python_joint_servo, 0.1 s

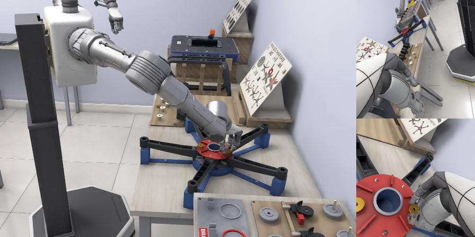R joints 45 92 -87 92 -40 13 127, 545 -505 875, 1 0 -100, 93 36 1, 17, tips 16 34 134, 26 66 135, 6 68 135, -11 47 60. L joints 81 119 -91 103 145 -77 -90, 365 579 1093, 0 0 -100, -17 99 0, 4, tips 17 -36 122, 19 -66 124, 7 -47 80, -11 -43 71. Torso joints 759. Base. Camera -117 -1516 1620, 36 81 -46, 92 -38 4
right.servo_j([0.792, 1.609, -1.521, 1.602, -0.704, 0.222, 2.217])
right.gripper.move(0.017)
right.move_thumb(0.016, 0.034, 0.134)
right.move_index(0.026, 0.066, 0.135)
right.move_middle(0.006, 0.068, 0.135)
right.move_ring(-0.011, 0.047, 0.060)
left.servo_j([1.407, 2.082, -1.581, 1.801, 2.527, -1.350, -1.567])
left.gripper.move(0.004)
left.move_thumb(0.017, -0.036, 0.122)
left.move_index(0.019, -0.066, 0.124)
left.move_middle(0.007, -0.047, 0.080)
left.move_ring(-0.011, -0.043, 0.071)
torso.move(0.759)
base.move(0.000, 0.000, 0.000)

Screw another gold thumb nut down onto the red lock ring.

right.servo_j([0.792, 1.615, -1.520, 1.605, -0.703, 0.226, 2.216])
right.gripper.move(0.018)
right.move_thumb(0.016, 0.032, 0.134)
right.move_index(0.026, 0.067, 0.135)
right.move_middle(0.007, 0.068, 0.134)
left.move_index(0.018, -0.065, 0.124)
